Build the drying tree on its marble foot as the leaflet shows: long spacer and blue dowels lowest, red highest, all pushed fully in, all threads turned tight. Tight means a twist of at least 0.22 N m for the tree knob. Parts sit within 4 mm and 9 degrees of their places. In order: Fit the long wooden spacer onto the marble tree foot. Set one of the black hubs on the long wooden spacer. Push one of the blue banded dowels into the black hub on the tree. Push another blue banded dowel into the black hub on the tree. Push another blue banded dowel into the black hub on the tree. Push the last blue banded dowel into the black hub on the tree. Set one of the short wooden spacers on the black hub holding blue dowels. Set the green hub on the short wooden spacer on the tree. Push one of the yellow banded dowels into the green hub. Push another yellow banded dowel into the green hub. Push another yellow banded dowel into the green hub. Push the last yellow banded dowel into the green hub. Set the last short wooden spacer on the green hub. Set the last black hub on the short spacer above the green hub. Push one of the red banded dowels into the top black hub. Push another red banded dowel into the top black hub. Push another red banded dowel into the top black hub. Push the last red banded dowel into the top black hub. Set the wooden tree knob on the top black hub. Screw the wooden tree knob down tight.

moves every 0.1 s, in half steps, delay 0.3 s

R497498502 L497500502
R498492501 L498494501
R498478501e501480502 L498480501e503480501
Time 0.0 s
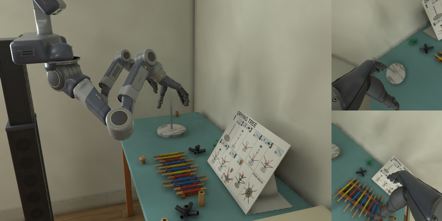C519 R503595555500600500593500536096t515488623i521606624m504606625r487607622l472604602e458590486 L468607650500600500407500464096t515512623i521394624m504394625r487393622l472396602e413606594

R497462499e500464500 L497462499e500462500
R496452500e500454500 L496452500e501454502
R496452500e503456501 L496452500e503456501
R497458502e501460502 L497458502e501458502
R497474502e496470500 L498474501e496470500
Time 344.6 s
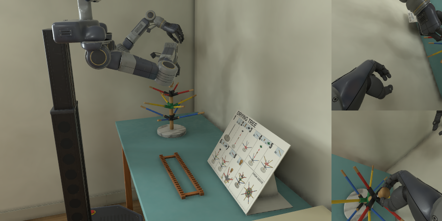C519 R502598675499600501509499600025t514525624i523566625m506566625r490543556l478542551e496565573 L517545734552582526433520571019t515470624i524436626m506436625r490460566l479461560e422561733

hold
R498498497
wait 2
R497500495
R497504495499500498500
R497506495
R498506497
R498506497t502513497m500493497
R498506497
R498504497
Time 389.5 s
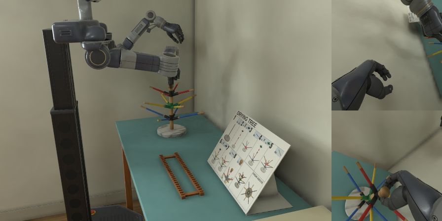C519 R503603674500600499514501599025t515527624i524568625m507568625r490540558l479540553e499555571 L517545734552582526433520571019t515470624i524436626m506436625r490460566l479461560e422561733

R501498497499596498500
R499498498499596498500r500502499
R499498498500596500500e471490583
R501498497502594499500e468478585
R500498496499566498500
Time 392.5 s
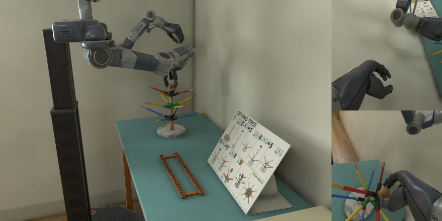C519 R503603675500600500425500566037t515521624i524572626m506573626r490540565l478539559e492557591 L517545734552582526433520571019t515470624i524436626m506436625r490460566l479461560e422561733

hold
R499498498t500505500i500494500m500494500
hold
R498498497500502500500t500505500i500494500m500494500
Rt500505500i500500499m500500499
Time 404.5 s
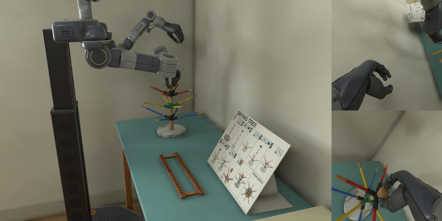C519 R503603675500600500558500582036t515521624i524572625m507572625r490540566l479539560e498557574 L517545733552582526433520571019t515470624i524436626m506436625r490460566l479461560e422561733

R496498498t500499500i500499500m500499500
R496498498500508500500t501504499i500497499m499497499l500500499
R496500498500544500500t501510497i499495498m499495497r500500497l501500498e495488531
R498500497500584500500t502514497i499493498m500493497l501500497
R498498497500602500500r500500497
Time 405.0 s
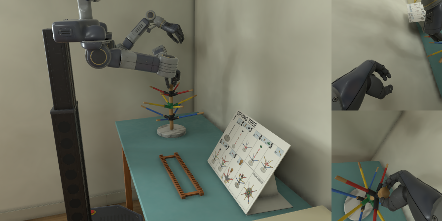C519 R503603675500600500559500581028t515524624i524567626m507567626r490540566l479539560e498557575 L517545733552582526433520571019t515470624i524436626m506436625r490460566l479461560e422561733

R497498499500606500500t505513497i499493498r500500497l501500497e460498597
R497500499499608498500r500500497
R497500499499600498500t508513497r500500497l500501498e445496594
R496500500499562498500t512512498r500500497l500500498
R496500500499524498500
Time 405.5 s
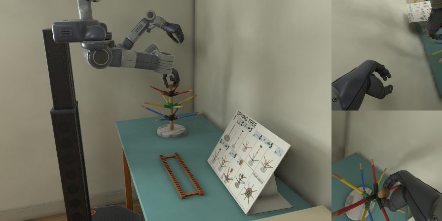C519 R503603675499600500597501523024t510526623i524566625m507566625r490540562l479539556e493555591 L517545733552582526433520571019t515470624i524436626m506436625r490460566l479461560e422561733

Rt513512498r500501498l500501498
R500500500
hold
Rt512513497i498493499m499496499r499501499l500501499
hold
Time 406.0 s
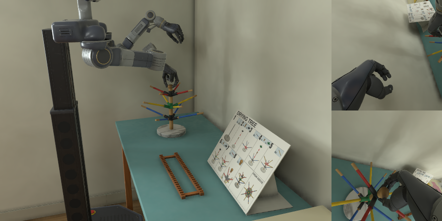C519 R502603675500600499597500475023t510527624i524566625m507565624r491540558l479539553e485555604 L517545733552581526433520571019t515470624i524436626m506436625r490460566l479461560e422561733

hold
R499500498r500502499l500501499
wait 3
Rt508512497i498493498m500497499
Rt504505499i499497499m500499499
Rt500499500i500501500m500501500
Rt500498500i500502500m500502500
Rt501497500i500503500m500503500
Rt501497500i500504500m500504500
R498498497t501497500i500504500m500504500
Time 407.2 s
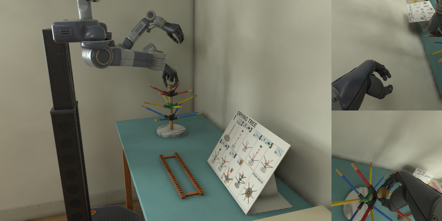C519 R502603675500600499597500476025t513525624i524567625m506565624r490543556l478542551e485555604 L517545733552581526433520571019t515470624i524436626m506436625r490460566l479461560e422561733

Rt501499500i500503500m500504500r500499502l500499501
Rr500497503l501497503
Rm500502501r500498506l500498504
Rt501500501r500499504l501498504
Rl501500505
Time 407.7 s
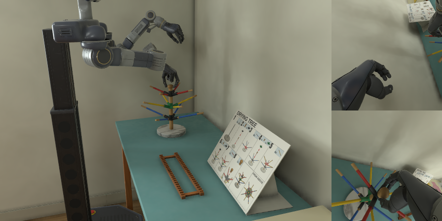C519 R502603675500600499597500475035t513521624i524572625m506570625r490543556l478542551e485555604 L517545734552582526433520571019t515470624i524436626m506436625r490460566l479461560e422561733

Rt501500500r500500502
Rr500500502
Rr500500502l500500502
Rr500500502
R499500498r500500502
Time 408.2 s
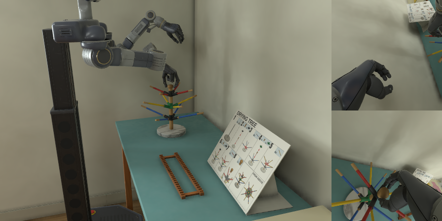C519 R502603675500600499597500475036t514521625i524573625m506572625r490540562l479539557e485555604 L517545733552582526433520571019t515470624i524436626m506436625r490460566l479461560e422561733

R499500498500496500500r500500502
R499500498500470500500
R499498498503438501500
R500498496503420501500e542504427
R500498496500414500500
R498498497500414500500e533500426
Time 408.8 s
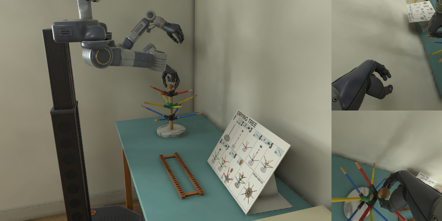C519 R502603675500600499600500491036t515521624i524573625m506572625r490540566l479539560e487555601 L517545734552582526433520571019t515470624i524436626m506436625r490460566l479461560e422561733

R496500498501416502500
R499498498501416502500
R499498498500418500500e512508443
R499498498502444499500
R499498498503478501500
